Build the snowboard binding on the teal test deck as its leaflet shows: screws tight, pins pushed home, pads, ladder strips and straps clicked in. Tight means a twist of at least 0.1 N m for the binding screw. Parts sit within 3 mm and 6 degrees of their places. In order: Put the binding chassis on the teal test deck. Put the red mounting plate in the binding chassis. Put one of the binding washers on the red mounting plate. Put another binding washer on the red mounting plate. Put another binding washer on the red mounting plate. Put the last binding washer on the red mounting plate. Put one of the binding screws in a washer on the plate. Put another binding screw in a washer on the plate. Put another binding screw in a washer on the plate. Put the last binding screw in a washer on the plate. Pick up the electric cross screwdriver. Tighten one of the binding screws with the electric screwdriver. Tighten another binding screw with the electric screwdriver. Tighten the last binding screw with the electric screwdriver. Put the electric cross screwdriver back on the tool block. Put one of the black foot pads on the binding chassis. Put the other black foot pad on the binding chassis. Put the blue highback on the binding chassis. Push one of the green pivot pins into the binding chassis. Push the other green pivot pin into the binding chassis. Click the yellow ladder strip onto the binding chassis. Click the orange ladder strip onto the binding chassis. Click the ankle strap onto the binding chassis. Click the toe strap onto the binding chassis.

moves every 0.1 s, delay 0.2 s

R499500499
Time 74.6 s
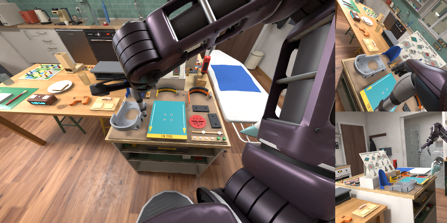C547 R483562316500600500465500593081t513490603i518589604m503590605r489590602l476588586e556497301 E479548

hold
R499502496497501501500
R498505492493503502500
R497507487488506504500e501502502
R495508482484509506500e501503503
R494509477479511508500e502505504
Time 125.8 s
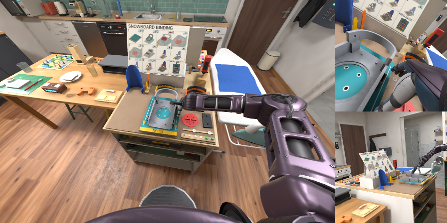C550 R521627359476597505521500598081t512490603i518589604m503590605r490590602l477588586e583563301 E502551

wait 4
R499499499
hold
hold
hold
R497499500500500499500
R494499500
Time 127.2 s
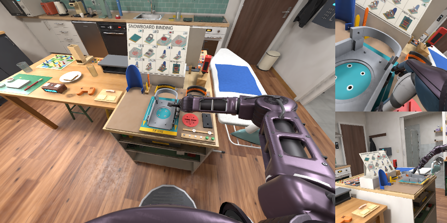C550 R519630359477597505521500598081t512490603i518589604m503590605r490590602l477588586e581565302 E502551

R496500501
R496499501i500501500
hold
hold
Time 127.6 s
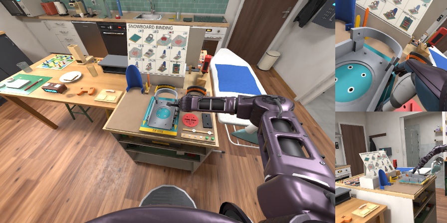C550 R518630360477597505522500598081t512490603i517589604m503590605r490590602l477588586e579565303 E502551

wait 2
Ri501501499
hold
Ri502501499
Ri502502499
Ri502503499
hold
Ri501504499
R498500499
R497500500
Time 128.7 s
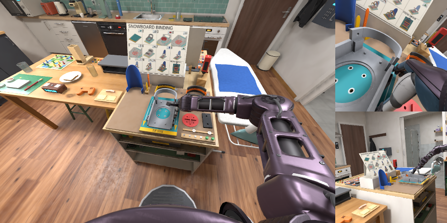C550 R518630360477597505522500598081t512490603i518588604m503590605r490590602l477588586e579565303 E502551

R497500501500499500500
R497500501
R497499501500499500500
R497499501500499500500i501500500
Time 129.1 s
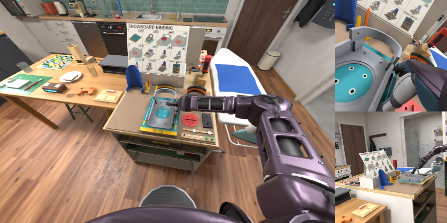C550 R517630360477597505521500598081t512490603i518591604m503590605r490590602l477588586e579565303 E502551

hold
R500499499i500499500
R502497499
R504494498
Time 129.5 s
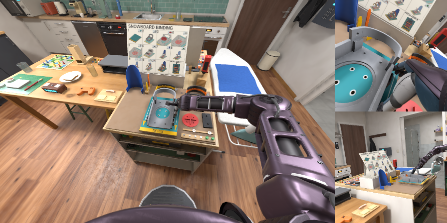C550 R517630361476597504520500598081t512490603i518590604m503590605r490590602l477588586e578565303 E502551

R505490498
R504486498
R502488499
R500493499500499500500
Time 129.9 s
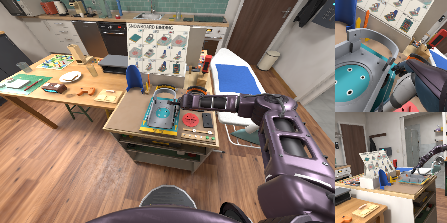C550 R519627361476597505520500598081t512490603i518590604m503590605r490590602l477588586e580564303 E502551

hold
hold
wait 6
R499494499
R499488499e499490502
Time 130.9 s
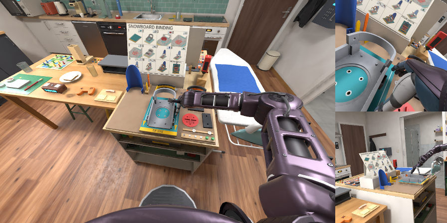C550 R519625361476597504519500598081t512490603i518590604m503590605r490590602l477588586e581562302 E502551

R499481499
R498476499
R499478499
R499484499
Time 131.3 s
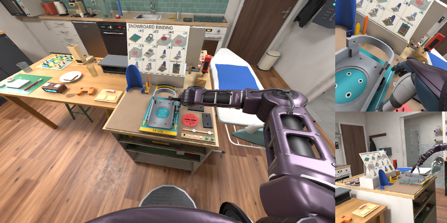C550 R519620361476597504519500598081t512490603i518590604m503590605r490590602l477588586e582558302 E502551

R499492499
hold
hold
hold
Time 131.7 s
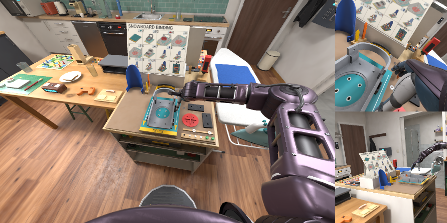C550 R519613361476597504519500598081t512490603i518590604m503590605r490590602l477588586e583555302 E502551

hold
Ri498500500m500489500r500496501
Ri497500500m501467493r500477499l501488505
Ri496499500m502452473r501449482l504461502
Ri496499500m502459461r502449460l506447482
Rm502479465r502469456l504459462
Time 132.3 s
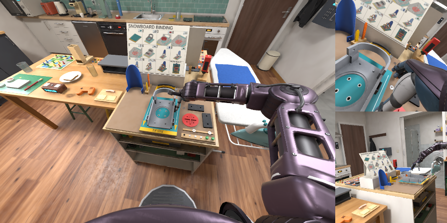C550 R519613361476597504519500598077t512490603i516590604m503568602r489576603l477581589e583555302 E502551

Rl502483464
Rl501498481
Rr500501497
Rr500500498l501500498
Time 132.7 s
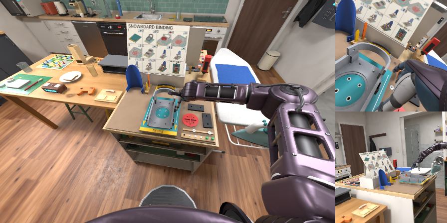C550 R519613361476597504519500598061t512490603i513589604m505537563r491534558l482532555e583555302 E502551

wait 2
Rl500500499
Rl500500499
R499499499t500503501i500497501l500500499
R501498499500497498500t500518502i500482502
R504496499499491497500
R507495498498487496500i500486500
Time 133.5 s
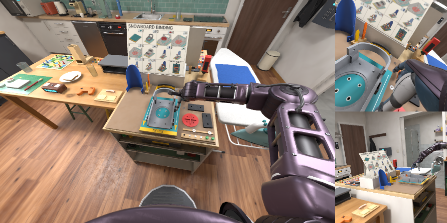C550 R519613361476597504519500598060t512490603i513588604m505537563r491534555l482533551e583555302 E502551

R509496497498484496500t500510500i500490500
R510497496498482495500t500512500i500489500
R512499495498482495500t500512500i500488500
R512501494499482496500t500509500i500494500e511492492
